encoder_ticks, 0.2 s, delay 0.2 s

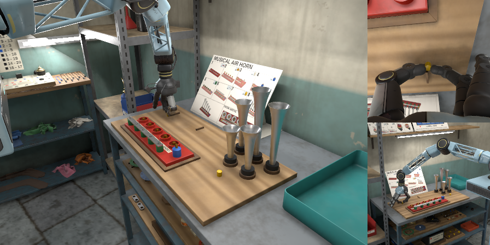R joints -14 77 37 65 -48 52 -24, 769 445 31, 0 0 -100, 15 99 0, 9, tips 0 -18 157, 30 114 166, 0 14 160, -30 108 170. Torso joints 708. Base. Camera 210 -593 523, 48 77 -42, 84 -54 -4
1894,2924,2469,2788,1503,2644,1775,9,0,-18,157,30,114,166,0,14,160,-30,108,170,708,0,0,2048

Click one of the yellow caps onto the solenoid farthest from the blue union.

1909,2869,2481,2862,1500,2641,1808,0,0,-4,149,30,101,173,0,-9,145,-30,109,169,709,0,0,2048
